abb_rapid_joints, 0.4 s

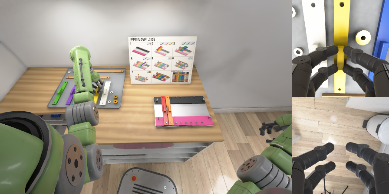R joints 40 -5 85 37 110 159 45, 423 -484 95, -1 0 -100, 91 42 -1, 18, tips 18 -17 147, 18 17 146, -18 17 146, -18 -17 146. L joints 29 13 64 31 53 -138 -53, 528 444 45, 0 0 -100, -23 97 0, 7, tips 18 12 146, 18 -11 147, -18 -11 146, -18 12 146. Torso joints 618. Base. Camera 105 18 656, 58 14 -81, 24 -97 0
T_ROB_R: MoveAbsJ [40.0,-5.1,84.6,37.3,109.8,159.4,44.8], vmax, fine, tool0;
T_ROB_R: g_MoveTo 18.1;
T_ROB_R: Set_thumb [18.4,-17.1,146.6];
T_ROB_R: Set_index [18.4,17.0,146.3];
T_ROB_R: Set_middle [-18.4,17.0,146.3];
T_ROB_R: Set_ring [-18.4,-17.0,146.4];
T_ROB_L: MoveAbsJ [29.0,12.6,64.4,31.1,52.9,-138.3,-53.0], vmax, fine, tool0;
T_ROB_L: g_MoveTo 6.8;
T_ROB_L: Set_thumb [18.4,11.8,146.3];
T_ROB_L: Set_index [18.4,-11.0,146.5];
T_ROB_L: Set_middle [-18.4,-10.9,146.4];
T_ROB_L: Set_ring [-18.4,11.8,146.3];
Set_torso [618.1];
Set_base [0.0,0.0,0.0];

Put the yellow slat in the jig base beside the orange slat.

T_ROB_R: MoveAbsJ [40.0,-5.1,84.5,37.4,109.8,159.4,44.8], vmax, fine, tool0;
T_ROB_R: g_MoveTo 18.2;
T_ROB_R: Set_index [18.4,17.3,146.4];
T_ROB_R: Set_middle [-18.4,17.3,146.4];
T_ROB_R: Set_ring [-18.4,-17.3,146.5];
T_ROB_L: MoveAbsJ [21.3,1.5,83.1,28.0,60.2,-147.8,-37.5], vmax, fine, tool0;
T_ROB_L: g_MoveTo 0.0;
T_ROB_L: Set_thumb [18.4,1.0,142.1];
T_ROB_L: Set_index [18.4,5.7,139.6];
T_ROB_L: Set_middle [-18.4,4.9,138.8];
T_ROB_L: Set_ring [-18.4,-4.5,138.9];
Set_base [-0.1,0.0,0.0];
